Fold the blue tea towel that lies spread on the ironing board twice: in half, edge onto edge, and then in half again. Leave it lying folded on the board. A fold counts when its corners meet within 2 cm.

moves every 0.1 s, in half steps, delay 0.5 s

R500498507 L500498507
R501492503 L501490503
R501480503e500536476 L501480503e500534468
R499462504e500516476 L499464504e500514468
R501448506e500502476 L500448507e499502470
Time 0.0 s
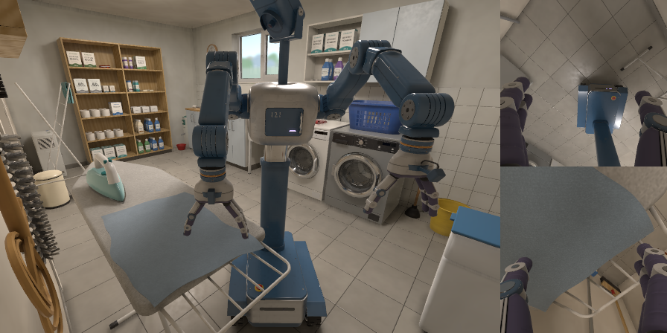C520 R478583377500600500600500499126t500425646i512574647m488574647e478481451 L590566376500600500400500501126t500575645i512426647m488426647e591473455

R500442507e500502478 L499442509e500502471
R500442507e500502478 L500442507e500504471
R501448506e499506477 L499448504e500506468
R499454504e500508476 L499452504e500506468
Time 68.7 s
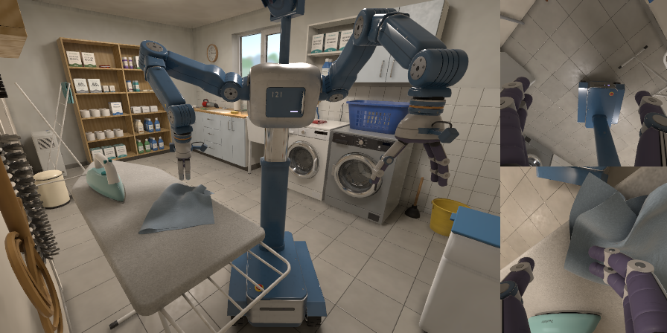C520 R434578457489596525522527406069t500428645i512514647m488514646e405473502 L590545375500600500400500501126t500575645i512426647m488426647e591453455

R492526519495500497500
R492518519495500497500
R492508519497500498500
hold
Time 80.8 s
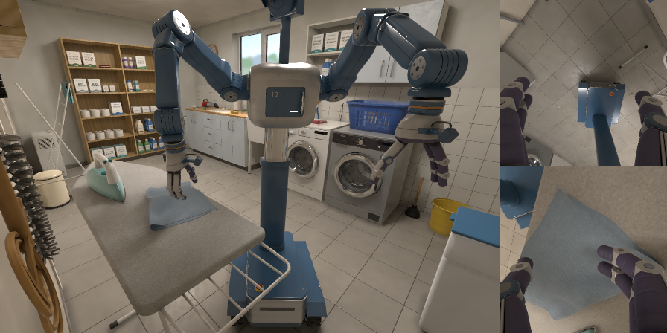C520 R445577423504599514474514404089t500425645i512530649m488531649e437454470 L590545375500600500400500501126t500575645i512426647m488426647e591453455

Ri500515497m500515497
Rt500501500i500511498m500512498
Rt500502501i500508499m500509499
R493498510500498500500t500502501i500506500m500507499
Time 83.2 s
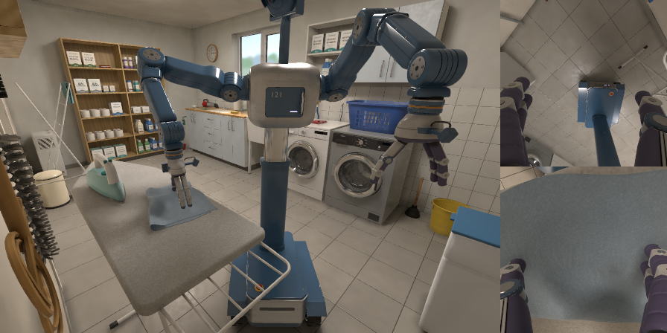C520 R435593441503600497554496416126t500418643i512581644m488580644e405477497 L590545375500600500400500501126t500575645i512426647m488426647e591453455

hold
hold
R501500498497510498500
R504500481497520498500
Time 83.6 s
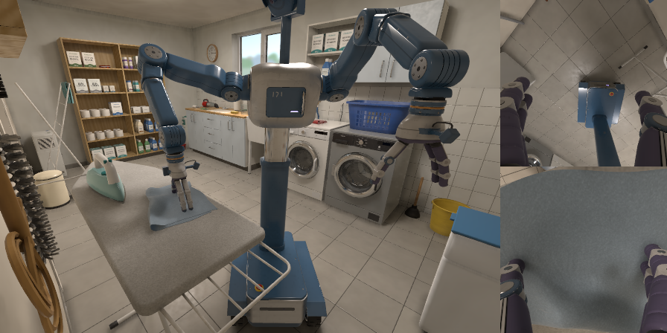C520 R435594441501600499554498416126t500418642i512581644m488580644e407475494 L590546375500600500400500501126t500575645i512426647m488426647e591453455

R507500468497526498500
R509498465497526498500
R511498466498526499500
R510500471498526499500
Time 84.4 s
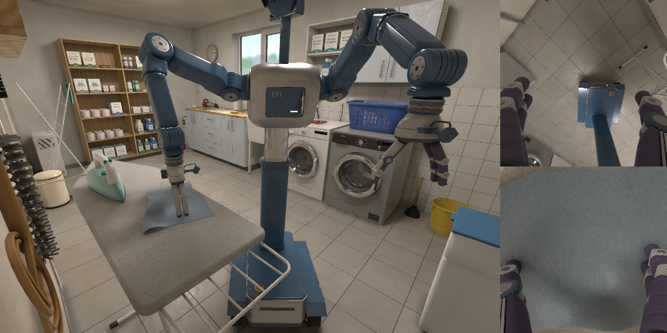C520 R436595432501600498537498407126t500414640i512581644m488580644e419467478 L590545375500600500400500501126t500575645i512426647m488426647e591453455

R514498480497528501500
R512498482497528501500
R507500490
R503500502497510498500
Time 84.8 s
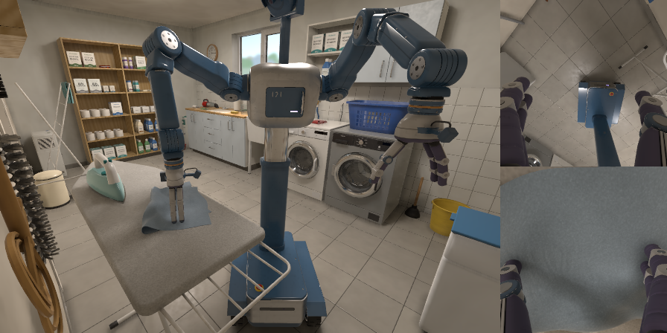C520 R439595425501600498519498402126t500414640i512581644m488580644e428465469 L590545375500600500400500501126t500575645i512426647m488426647e591453455

R499498509
hold
R498500511497502501500
hold
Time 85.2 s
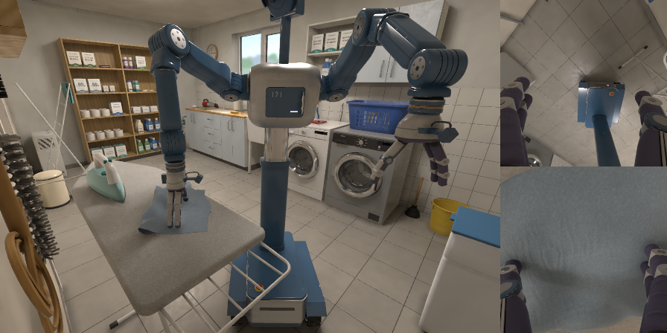C520 R441595419500600498503498400126t500414640i512581644m488580644e435464464 L590545375500600500400500501126t500575645i512426647m488426647e591453455

hold
hold
hold
hold
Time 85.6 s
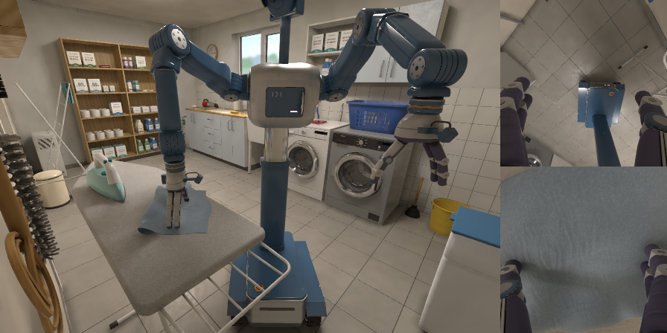C520 R441595419501600498502498400126t500414640i512581644m488580644e435464464 L590545375500600500400500501126t500575645i512426647m488426647e591453455

hold
R492500526497494501500
R485500543497484501500
R480500554497480501500
R479502556496480499500
R479502559497480498500
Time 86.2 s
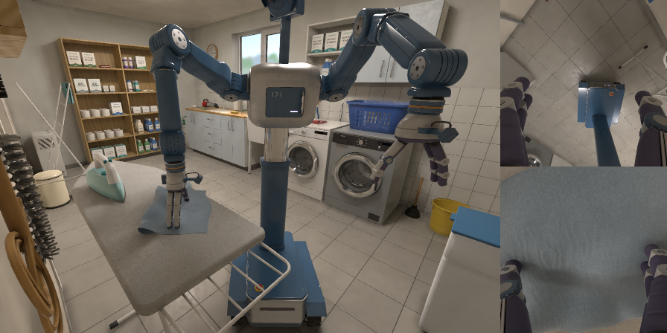C520 R441595419500600498502498400126t500414640i512581644m488580644e435464464 L590545375500600500400500501126t500575645i512426647m488426647e591453455

R482502558498480499500
R484504559498482499500
R485502558498484499500
R484502559498484499500
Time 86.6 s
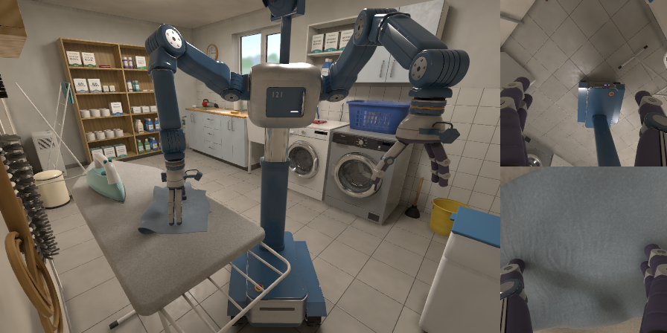C520 R439594426500600498514498401126t500418642i512581644m488580644e427465471 L590546375500600500400500501126t500575645i512426647m488426647e591453455

R483502556496484499500
R487502544
R491502530498496499500
hold
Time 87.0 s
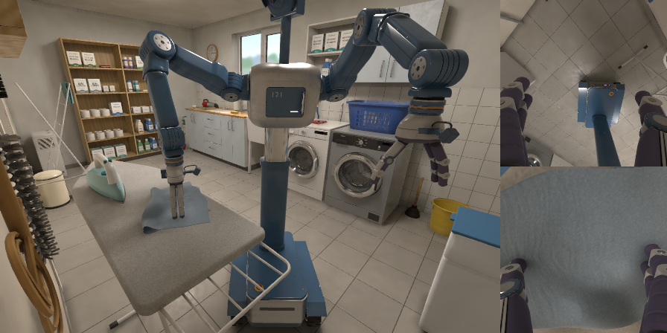C520 R436594434501600499526498404126t500419643i512581644m488580644e416468482 L590546375500600500400500501126t500575645i512426647m488426647e591453455

R495502514497500498500
hold
hold
hold
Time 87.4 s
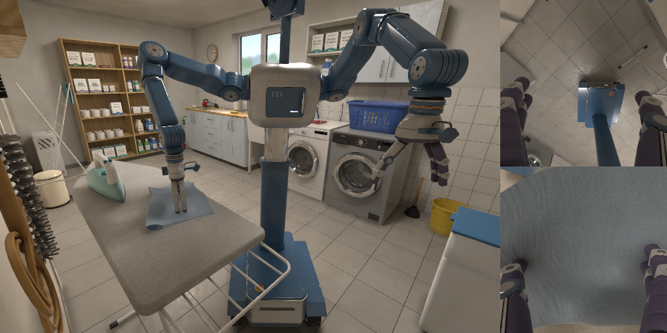C520 R434594440501600499533498406126t500420643i512581644m488580644e409473491 L590545376500600500400500501126t500575645i512426647m488426647e591453455

R487500523
R479500527
R474500531
R474498531
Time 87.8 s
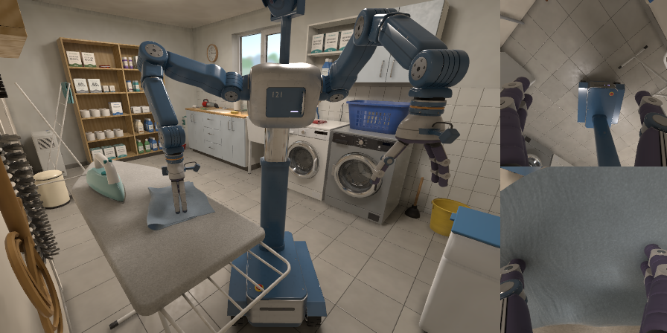C520 R435594440501600499533498406126t500418642i512581644m488580644e408473491 L590546375500600500400500501126t500575645i512426647m488426647e591453455

R479498527
hold
hold
hold
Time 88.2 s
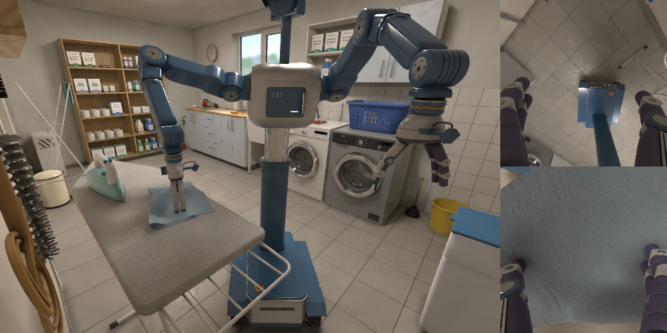C520 R432594441501600499533498406126t500419643i512581644m488580644e404478498 L590546375500600500400500501126t500575645i512426647m488426647e591453455

hold
R491500523498498499500
R490502525500498500500
R489504527502500501500
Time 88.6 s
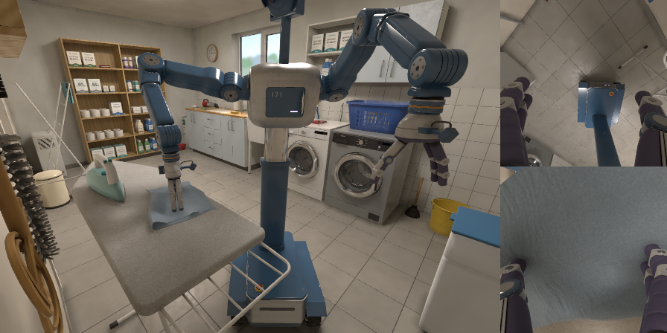C520 R431594443501600499533498406126t500418643i512581644m488580644e402482502 L590545375500600500400500501126t500575645i512426647m488426647e591453455

R489504527503500499500
R489504527501500498500i500498501
hold
R491504523
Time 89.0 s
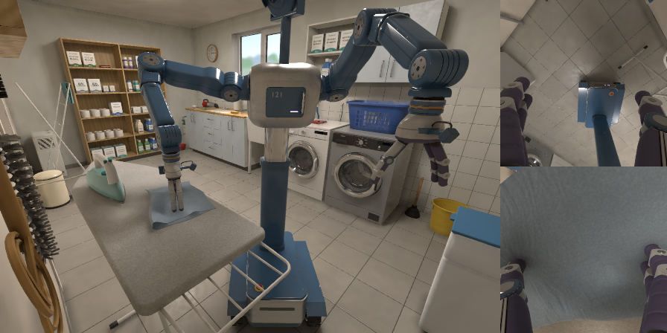C520 R431595443500600500534499406126t500419643i512581643m488581643e403481501 L590545375500600500400500501126t500575645i512426647m488426647e591453455

hold
hold
R495504514499504497500
R499504504499508497500
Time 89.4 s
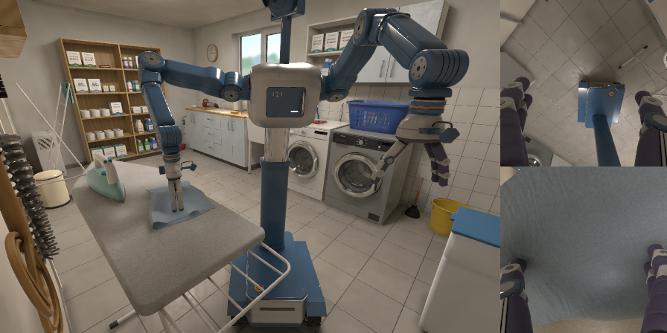C520 R430595444500600501534501406126t500419643i512584642m488584642e403481501 L590545375500600500400500501126t500575645i512426647m488426647e591453455

R501504498499510497500
R502506494501510498500
R502506489503510499500
R502506489503510499500
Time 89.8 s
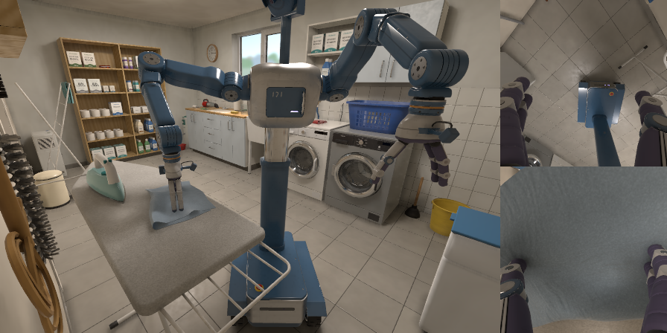C520 R431595443500600500534501406126t500418642i512583642m488583642e403480500 L590545375500600500400500501126t500575645i512426647m488426647e591453455

R498506496
R492506504503500502500
hold
R488506511
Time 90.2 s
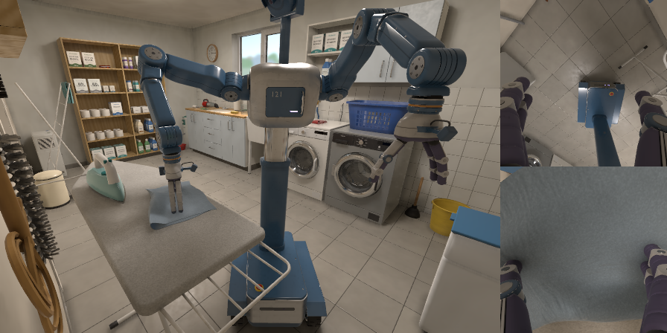C520 R432595440501600499527498404126t500414640i512580644m488580644e408474492 L590545376500600500400500501126t500575645i512426647m488426647e591453455

hold
hold
hold
hold
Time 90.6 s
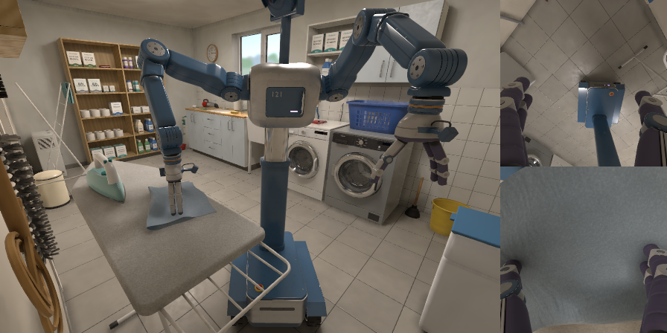C520 R434595438502600499523498403126t500414640i512580644m488580644e411472488 L590545376500600500400500501126t500575645i512426647m488426647e591453455

R476502510
R463500508502494504500
R454500507502492504500
R454500510503494502500
R456500511503496499500
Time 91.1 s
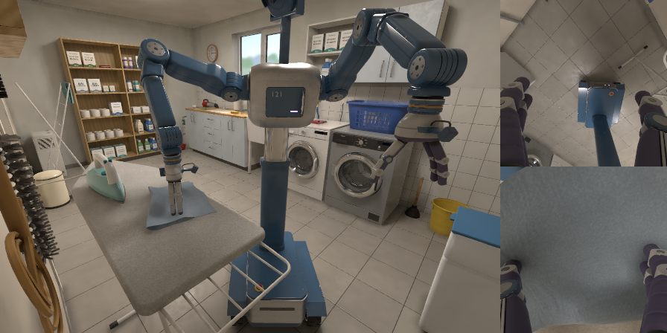C520 R434595438502600499523498403126t500414640i512580644m488580644e411472488 L590545376500600500400500501126t500575645i512426647m488426647e591453455

R459498511
R459498511503498499500
R462500510502496501500
R472498512
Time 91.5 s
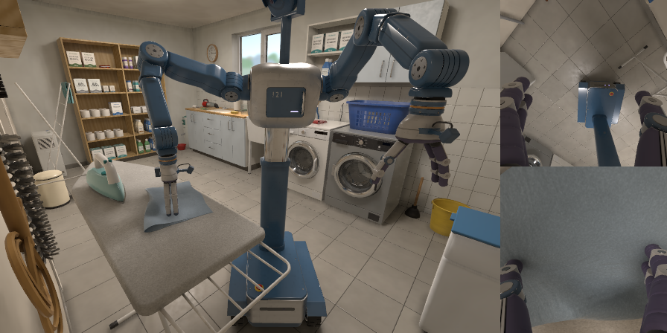C520 R428595437501600499527499404126t500416641i512582643m488582643e408474491 L590545375500600500400500501126t500575645i512426647m488426647e591453455

hold
hold
hold
hold
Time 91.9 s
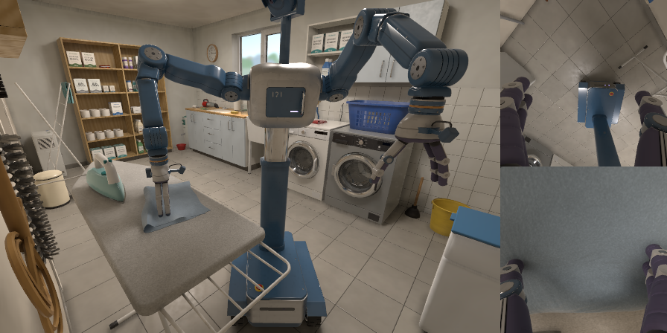C520 R421595436501600500530499405126t500416641i512582643m488582643e406476494 L590545375500600500400500501126t500575645i512426647m488426647e591453455

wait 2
R482498509501500498500
R470496501
R463496497501498498500
R466498496500498500500
R477498501
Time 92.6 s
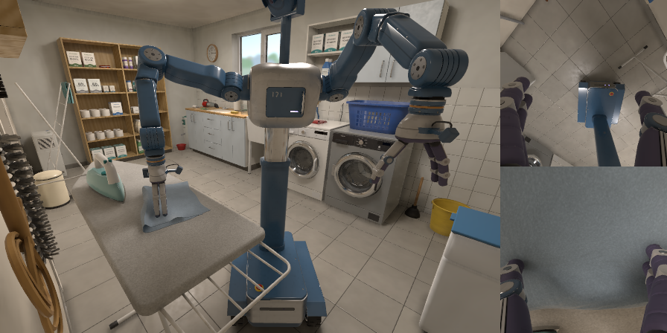C520 R420595435500600500530500405126t500416642i512582643m488582643e406477494 L590545375500600500400500501126t500575645i512426647m488426647e591453455

R489496509500500500500
hold
hold
hold
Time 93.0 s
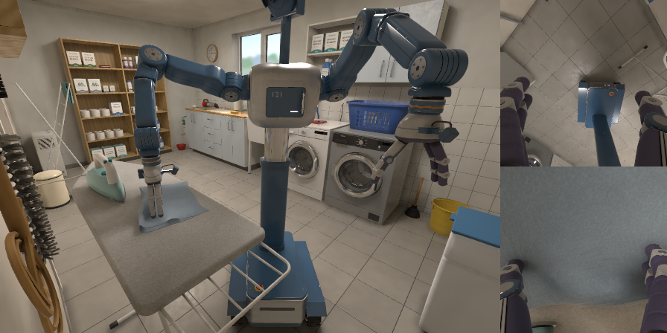C520 R416595433501600500532500405126t500416642i512582643m488582643e407476492 L590545375500600500400500501126t500575645i512426647m488426647e591453455

R500468517
R507442522501498498500
R531440533503492495500
R552456545505488493500
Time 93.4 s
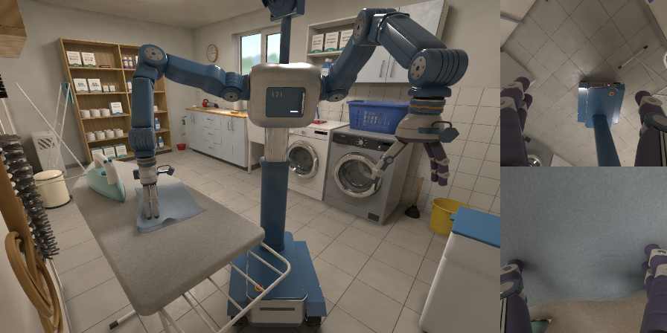C520 R414595432501600500532500405126t500416641i512581643m488581643e408476491 L590545375500600500400500501126t500575645i512426647m488426647e591453455

R563472550505486493500
R566482549505486493500
R567492548505484493500
R566504549506484492500
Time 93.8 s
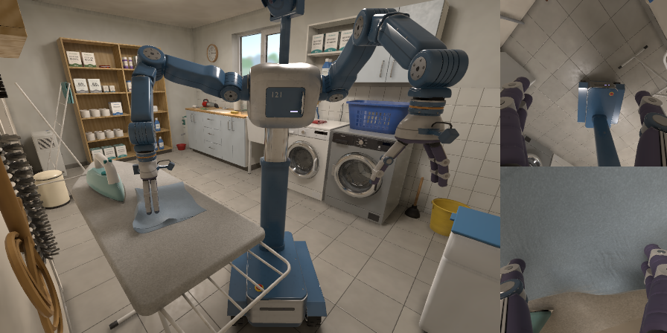C520 R417587432502600500535499406126t500418642i512581644m488581644e404477499 L590545375500600500400500501126t500575645i512426647m488426647e591453455

R566510549504484491500
R561510546503486492500
R538504536
hold
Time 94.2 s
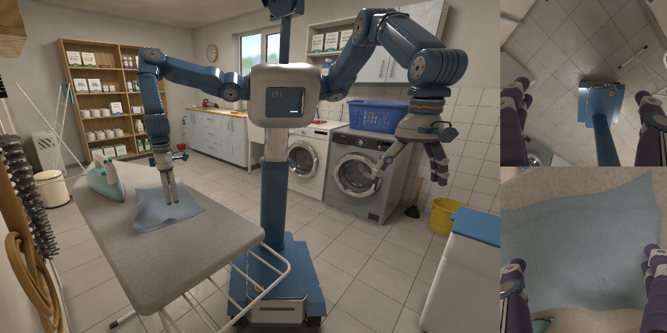C520 R431584438505600502544499410126t500418643i512581644m488581644e404476501 L590545375500600500400500501126t500575645i512426647m488426647e591453455

hold
hold
hold
hold
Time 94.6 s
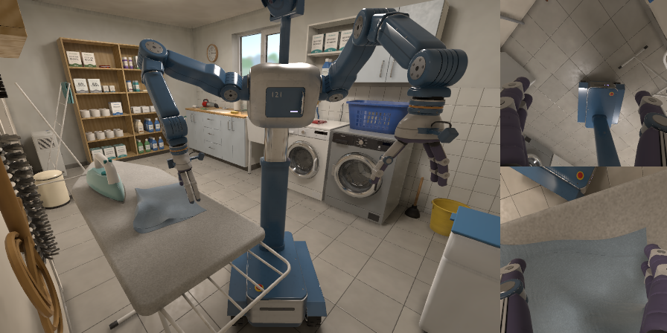C520 R444587443509600504552499415126t500418643i512581644m488581644e409470493 L590545375500600500400500501126t500575645i512426647m488426647e591453455

hold
R496492517
hold
hold
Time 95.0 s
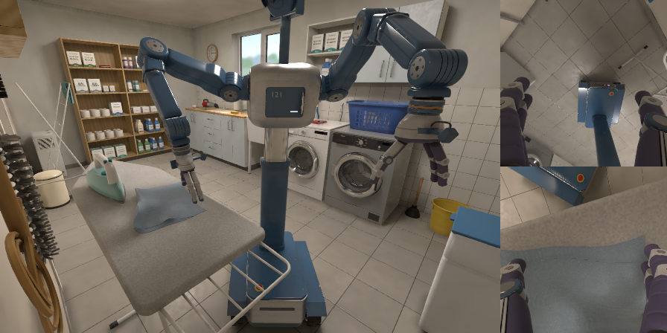C520 R444587443510599504552499415126t500418643i512581644m488581644e409470493 L590545375500600500400500501126t500575645i512426647m488426647e591453455

hold
R483508532499498504500
R476520542496496509500
R476526542497496508500
